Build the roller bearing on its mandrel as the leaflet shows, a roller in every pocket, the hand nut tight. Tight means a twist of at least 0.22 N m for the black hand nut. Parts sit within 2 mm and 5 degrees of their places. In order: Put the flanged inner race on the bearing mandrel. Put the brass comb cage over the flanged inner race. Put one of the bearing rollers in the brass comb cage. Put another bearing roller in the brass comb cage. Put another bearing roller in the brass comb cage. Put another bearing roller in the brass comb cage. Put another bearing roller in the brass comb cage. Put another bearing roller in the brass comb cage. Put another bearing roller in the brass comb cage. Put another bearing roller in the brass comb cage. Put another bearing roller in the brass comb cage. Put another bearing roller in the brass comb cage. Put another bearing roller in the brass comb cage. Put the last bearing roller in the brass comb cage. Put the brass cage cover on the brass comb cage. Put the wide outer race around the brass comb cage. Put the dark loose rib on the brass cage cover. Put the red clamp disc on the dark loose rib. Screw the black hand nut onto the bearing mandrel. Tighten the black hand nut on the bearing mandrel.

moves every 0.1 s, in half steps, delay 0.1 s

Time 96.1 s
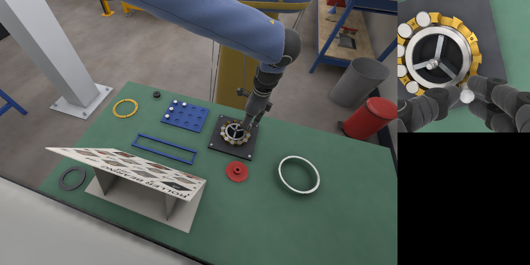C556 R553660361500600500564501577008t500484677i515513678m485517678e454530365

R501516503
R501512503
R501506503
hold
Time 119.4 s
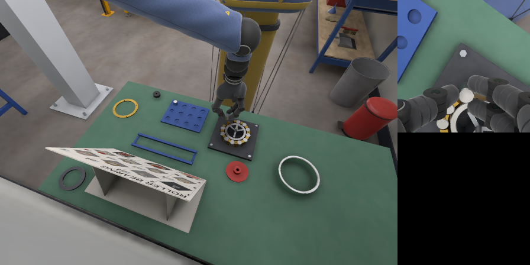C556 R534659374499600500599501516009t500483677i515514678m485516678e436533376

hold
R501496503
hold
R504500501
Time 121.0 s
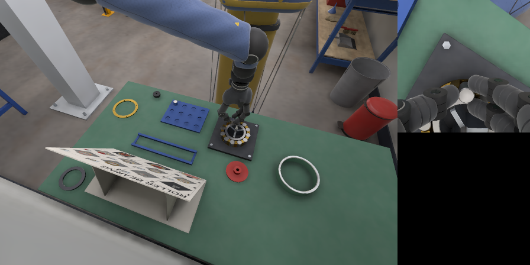C556 R536663373500600499599501516010t500483677i515514678m485516678e437536376

Rt500496500i500504500m500504500
Ri500505500m500504500
Rt500497500
hold
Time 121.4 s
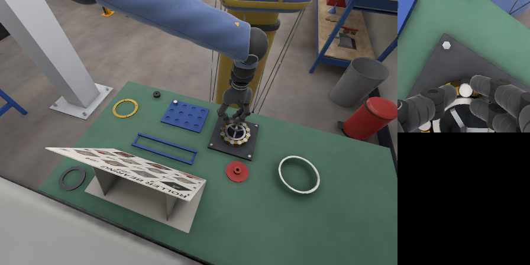C556 R536663373500600499599501516017t500479677i515518678m485520678e437536376

R501494503
R501470503i500501500
R494450506
R465460521502496501500e453468525
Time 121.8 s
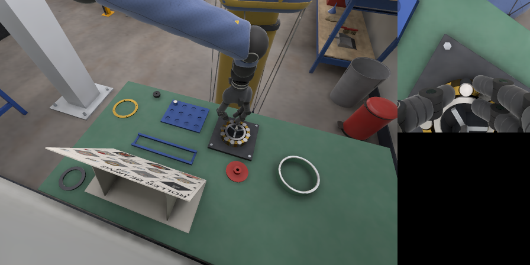C556 R536659373500600499599501516020t500478677i515520678m485521678e436532376

R433482538502492501500e429482549
R415502546500490500500e414494567
R410512549500490500500e413498575
R413514547500490500500e413500581
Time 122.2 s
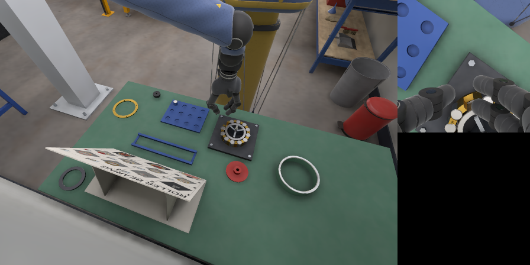C556 R520657381500600499598500522020t500478677i515520678m485521678e419530389

R415514548500490500500e415500588
R417514547500490500500
R415514548502490501500
R413514547502490501500
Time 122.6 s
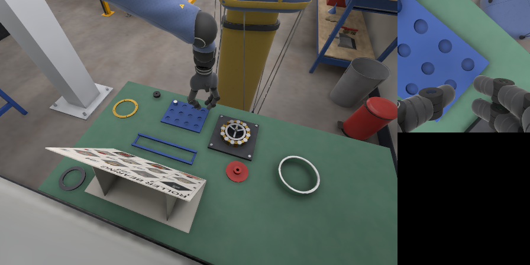C556 R500660391500600500596500529020t500478677i515520678m485521678e401530409

R413514547500490500500e430494611
R415514548500490500500e433490614
R417512547500490500500e438490618
R428510540497492501500e454492605
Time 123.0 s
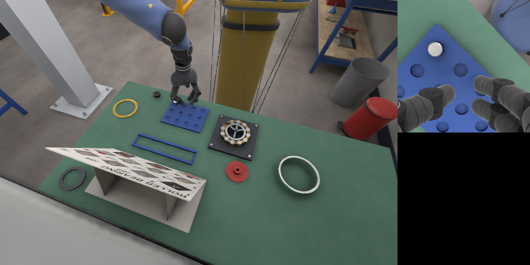C556 R480664402500600500593500537020t500478677i515520678m485521678e386528434

R444508531499494502500
R472504518
hold
R503498499500500500500
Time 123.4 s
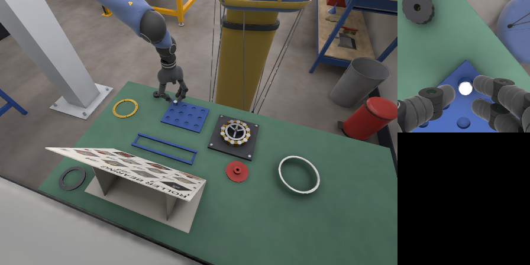C556 R470666407500600500591500541020t500478677i515520678m485521678e382527444

hold
hold
R501508504
R501518504
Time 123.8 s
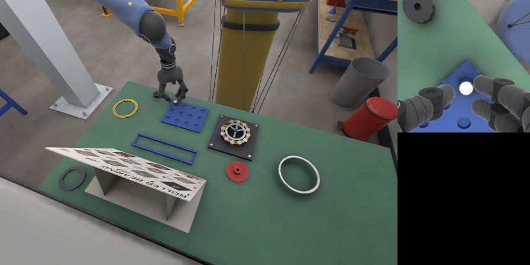C556 R469667407500600500591500541020t500478677i515520678m485521678e382528444

R501520503
R502516501
R504508501
hold
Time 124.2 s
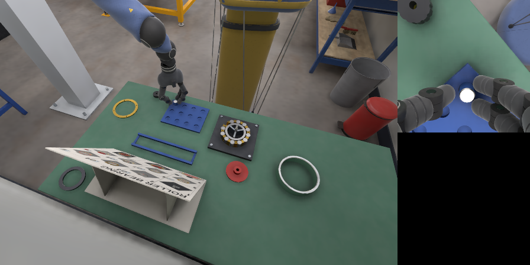C556 R469671407500600500591500541020t500478677i515520678m485521678e383530443

hold
Rt500504500i500496500m500495500
Rt500505500i500495500
Rt500505500i500495500m500494500
Rt500505500i500495500m500494500
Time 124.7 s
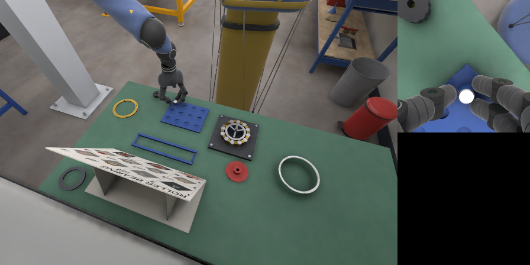C556 R469671407500600500591500541013t500482677i515517678m485517678e383530443

Rt500500499i500495500m500499500
Ri500495500m500500499
Rt500499500i500495500
Ri500494500
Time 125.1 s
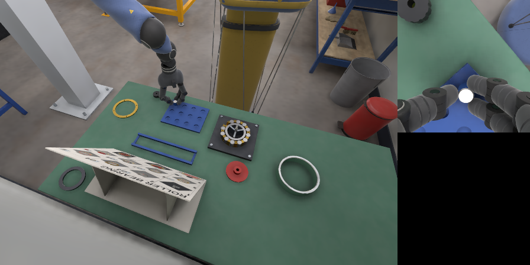C556 R469671407500600500591500541010t500481676i515512678m485516679e383530443

Rt500501499i500499499m500497499
Rt500503498m500496499
R502496501t500505498i500500499m500495499
R502486501t500504499m500497499
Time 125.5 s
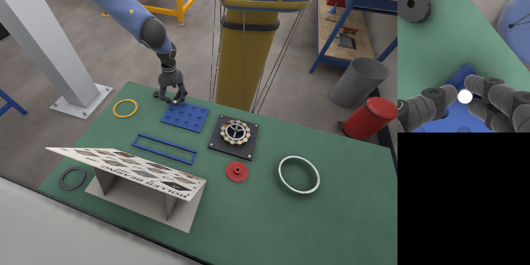C556 R469671407500600500591500541009t500482676i515511678m485516678e383530443

R507476498i500498500
R528470487500496500500m500497499
R553468470499490502500e526494435
R573472456499488502500e543496405
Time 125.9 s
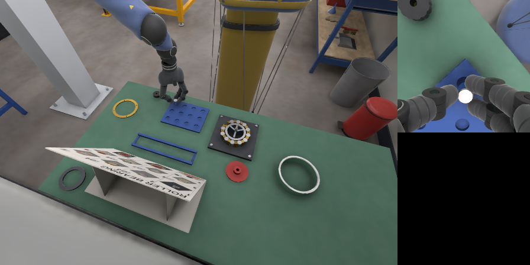C556 R473666405500600500590500543008t500482676i515510678m485516678e385528436

R584478449500486500500e551500399
R587482448502486501500e559502396
R587484448500486500500e563502402
R586484450500486500500
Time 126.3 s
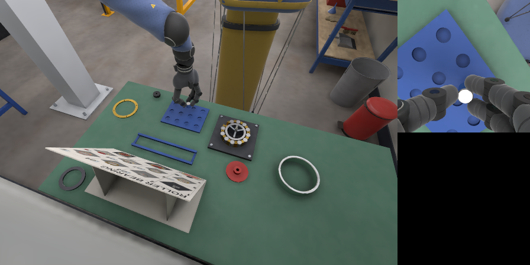C556 R492662393500600500586500552008t500482676i515510678m485516678e399528412

R586484450500486500500
R586486450499486502500
R587486448500486500500e575496421
R587486448498486499500
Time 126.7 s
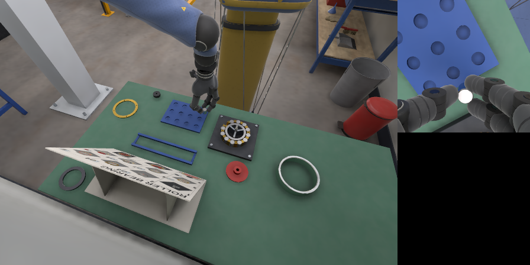C556 R511660382499600500579501561008t500482676i515510678m485516678e416529391

R584488449498486499500
R572498458500488500500
R554506468500490500500
R529504485
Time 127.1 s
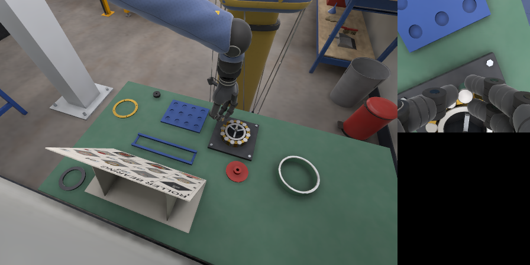C556 R528659371499600500573500568008t500482676i515510678m485516678e431530379

R510498497
R501496503498500499500
hold
R504498501
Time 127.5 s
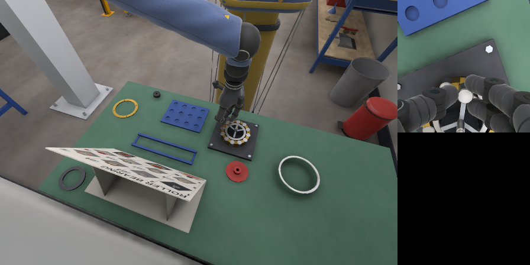C556 R530659370500600500572501569008t500482676i515510678m485516678e431530379

R506502502499500504500
R504506501498500506500
R503510503
R501510503
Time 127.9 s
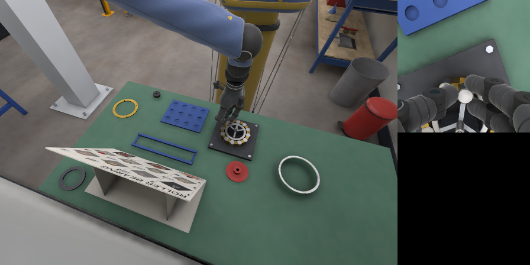C556 R530661369497600499572503569008t500482676i515510678m485516678e434531377

R501510503e504502499
R501508503e502502501
R503504503
hold
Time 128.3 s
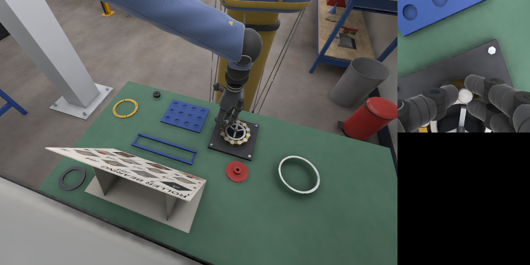C556 R530663370497600499572503569008t500482676i515510678m485515678e434532377

hold
hold
Rt500501500m500499500
R502496501t500501500i500501500m500500501
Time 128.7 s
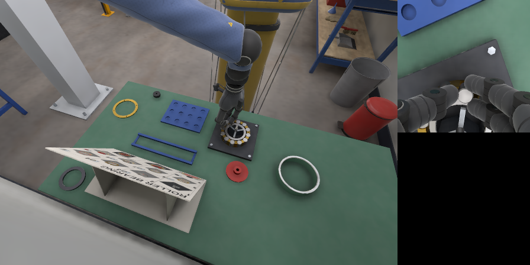C556 R530663370497600499572503569008t500482676i515510678m485516678e434532377

R502494501t500498500i500502500m500502500
Rt500497500i500504500m500503500
R503496503t500488500i500516500m500511499
R499492502t500480500i500521500m500519500
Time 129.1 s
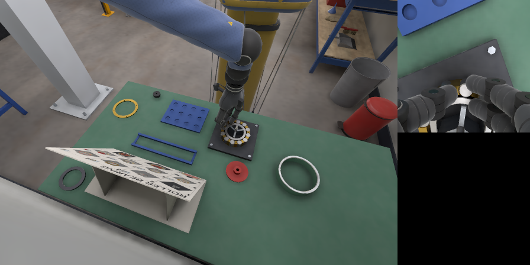C556 R530663370497600499572503569016t500478676i515515678m485519678e434532377

R485476501t500475500i500527500m500524500
R463464502502500501500t500473500i500529500m500527500
R433472504t500472500i500530500m500528500
R408490501t500481500i500523500m500521500e417482566
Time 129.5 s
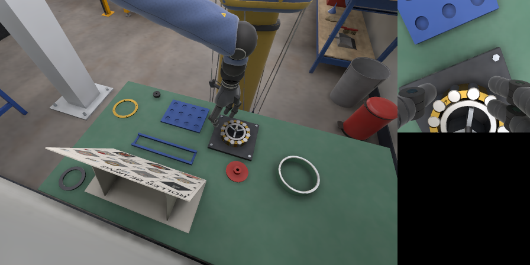C556 R521657370497600499572503569079t500447677i515548679m485549679e426527383

R399502502t500490500e413488575
R399504504e414488580
R400504507498500499500e418486585
R400504513
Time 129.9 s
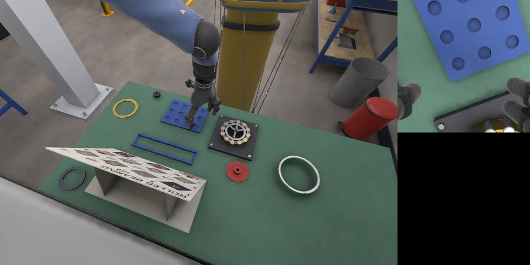C556 R497659370498600499572502570101t500437677i515561679m485561679e407524400

R401504520500500500500
R401506526
R403506529e435492598
R404506531e439488599
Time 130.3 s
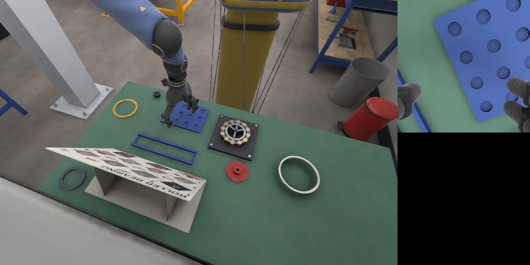C556 R475660375498600499572502570101t500437677i515561679m485561679e392522421

R404504536500500500500e446494604
R405504538e449494607
R407504539500502500500e453492606
R407504541e463494602
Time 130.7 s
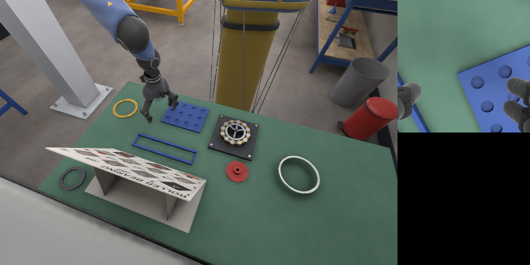C556 R452662383499600500572501569101t500437677i515561679m485561679e382520444

R408506543500500500500e467496605
R408504543e471494604
R406504543500500500500e476496602
R406504543e483496594
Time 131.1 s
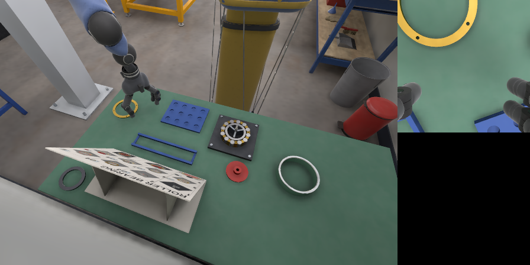C556 R431664393500600500572500569101t500437677i515561679m485561679e375519467

R408508543e488498587
R413512541e491500578
R433524531e495502549
R459532519e498504516
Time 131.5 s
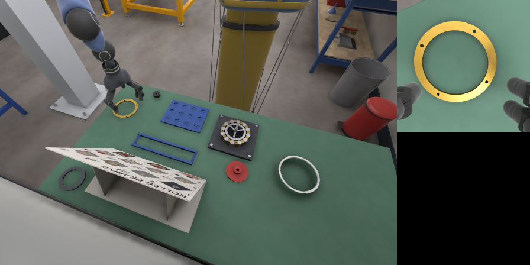C556 R412668401500600500572500570101t500437677i515561679m485561679e373519482

R480522510
R495506502
hold
hold
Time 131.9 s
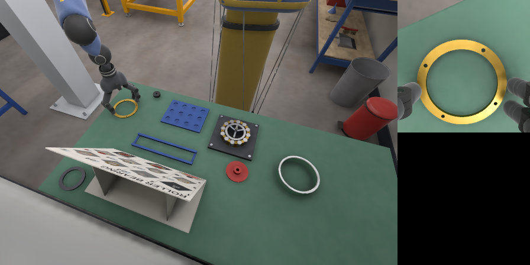C556 R409671403500600500572500569101t500437677i515561679m485561679e373519483

R500510506
R497520508
R500514506
hold
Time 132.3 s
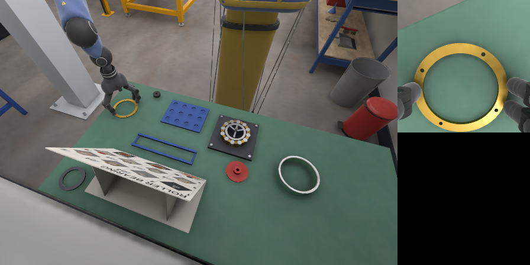C556 R408674403499600500572500569101t500437677i515561679m485561679e373520482

hold
Rt500507500i500497500m500497500
Rt500515500i500489500m500489500
Rt500514500
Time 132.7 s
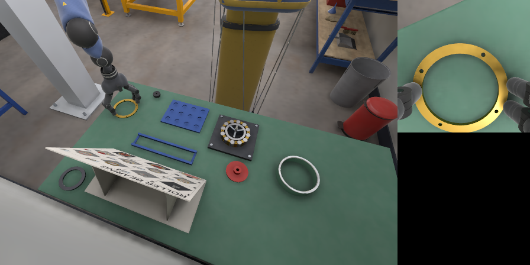C556 R408674404499600500572501569095t500441677i515559678m485559678e373520482

Rt500498500i500502500m500489500
Rt500500499i500499500m500498500
Rt500510499i500491499m500491499
Rt500521499i500483499m500484499
Rt500524498i500482499m500482499
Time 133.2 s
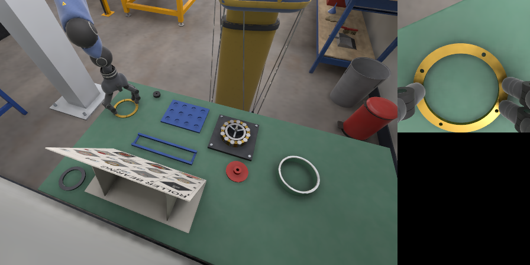C556 R408674404500600500572500569090t500442677i515555678m485555678e373520482

R503500497
R519496481498502499500
R541490464498504499500
R561482448499506502500
R574476437499508502500
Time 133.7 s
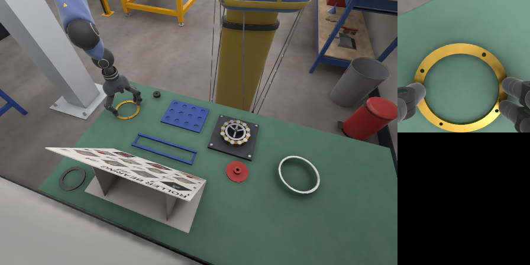C556 R414673398500600500573500568090t500442677i515555678m485555678e374521473

R580474437500508500500
R582474442500508500500
R584476445500506500500
R585478448500506500500
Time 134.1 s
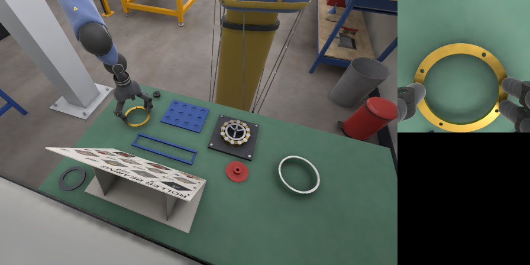C556 R432668384499600500578501563090t500442677i515555678m485555678e378522455

R588476451500508500500
R591476454501508498500e530500417
R591476458501508498500e534498417
R594476464500508500500e535502421
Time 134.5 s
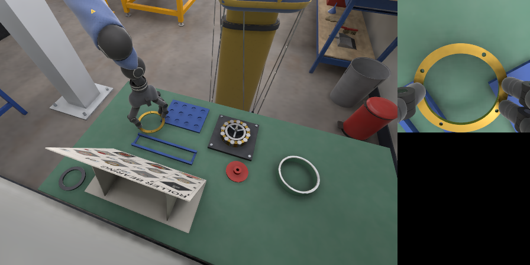C556 R451664372500600500581500558090t500442677i515555678m485555678e385522435

R596476469500508500500e538506422
R595474472500508500500e540502425
R598474476500508500500e544502424
R600476483500506500500e548504426
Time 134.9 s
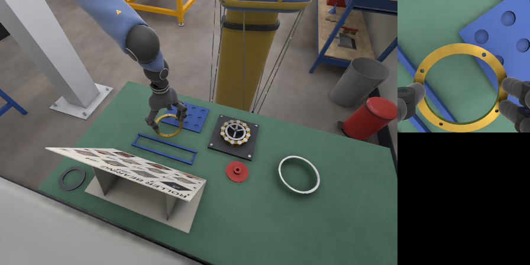C556 R472659365500600500585500553090t500442677i515555678m485555678e395523417

R600478487500506500500e552506427
R600476489500508500500e553506430
R600476493500508500500e554504432
R601476498500508500500e558504434
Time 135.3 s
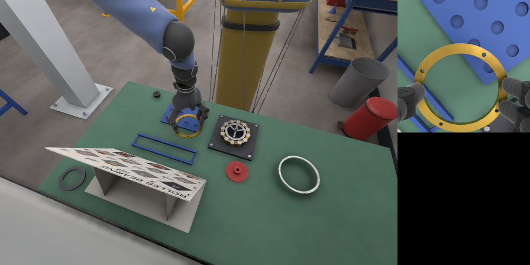C556 R495655362500600500588501548090t500442677i515555678m485555678e407524400

R603478499501508498500e564502434
R603478497501508498500
R601478496500508500500
R601484496500506500500
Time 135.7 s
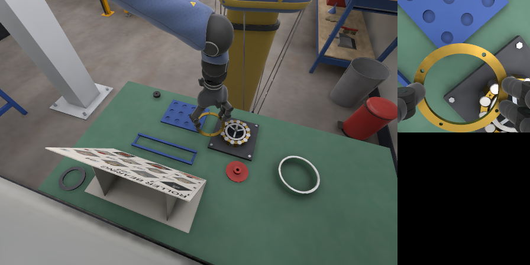C556 R517650361500600500591500542090t500442677i515555678m485555678e423524385

R599502495500506500500
R591520496500508500500e575528451
R564540500e554532468
R532548501e527536489
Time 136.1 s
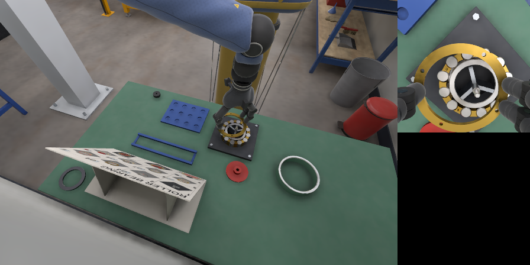C556 R538653359500600500593500537090t500442677i515555678m485555678e440530373

R509530503
R501506503
hold
hold
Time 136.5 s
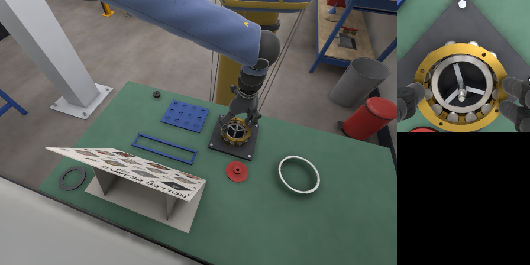C556 R540659359500600500593500537090t500442677i515555678m485555678e441533373

R504506501
R505514504
R503516503
R502512501
